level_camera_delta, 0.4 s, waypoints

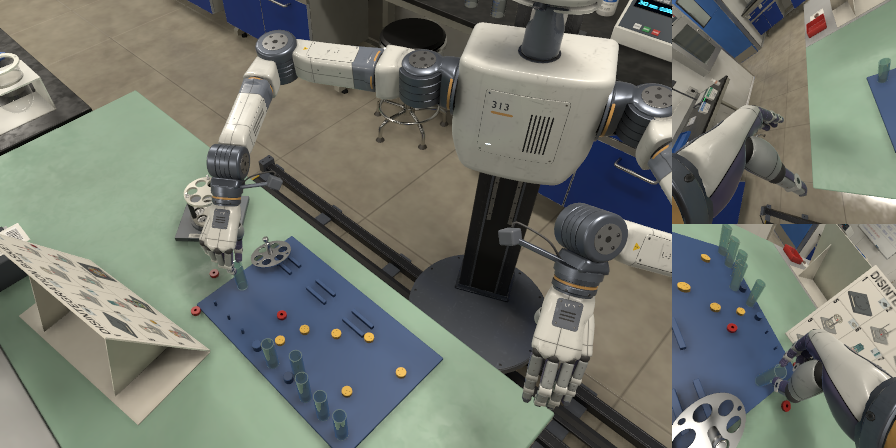R -268 918 731, -1 100 -5, -21 -5 -98, 9, tips 15 30 124, 16 64 125, 6 44 69, -10 40 62, -21 39 56. L 265 778 407, 0 100 0, 36 0 93, 96, tips 15 12 123, 21 -106 124, 4 -106 125, -13 -107 122, -28 -104 102. Base. Camera 1008, -4 74 67, 100 6 0

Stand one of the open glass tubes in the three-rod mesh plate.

R500494500500500500491t501510497i501490497m500500496r500500496l500501498 B500500500
